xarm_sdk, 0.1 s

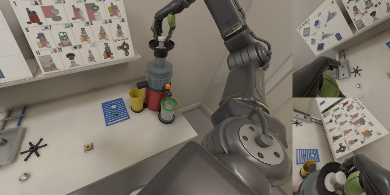R 455 -454 416, 3 0 -100, 88 47 3, 30, tips 15 24 124, 21 69 126, 4 69 126, -13 62 122, -28 64 109. L 414 193 423, 0 0 -100, -100 0 0, 96, tips 15 12 123, 21 -106 124, 4 -106 125, -13 -107 122, -28 -104 102. Base. Head -40 46. Camera 84 -53 605, 53 -45 -72, -64 -77 0
right.set_servo_cartesian([455.0, -454.0, 416.0, 178.5, 0.9, 118.1])
right.set_gripper_position(262)
right.move_thumb(14.5, 24.5, 124.3)
right.move_index(21.2, 69.1, 125.6)
right.move_middle(3.8, 69.0, 125.6)
right.move_ring(-12.9, 62.3, 121.8)
right.move_little(-27.7, 64.3, 109.1)
left.set_servo_cartesian([413.9, 193.3, 423.0, -180.0, 0.1, -90.3])
left.set_gripper_position(850)
left.move_thumb(15.0, 12.0, 123.1)
left.move_index(21.1, -105.7, 124.2)
left.move_middle(4.0, -106.2, 125.3)
left.move_ring(-12.5, -106.9, 121.5)
left.move_little(-28.1, -104.4, 102.2)
base.move(0.0, 0.0, 0.0)
head.move(-40.0, 45.7)

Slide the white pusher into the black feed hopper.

right.set_servo_cartesian([454.9, -454.3, 415.1, 178.6, 0.9, 118.1])
right.set_gripper_position(319)
right.move_thumb(14.5, 20.2, 124.4)
right.move_index(21.3, 73.3, 125.7)
right.move_middle(3.7, 74.1, 125.7)
right.move_ring(-12.9, 67.3, 121.8)
right.move_little(-27.7, 69.3, 109.1)
left.set_servo_cartesian([414.0, 192.9, 423.1, -180.0, 0.1, -90.3])
base.move(0.0, 0.1, 0.0)
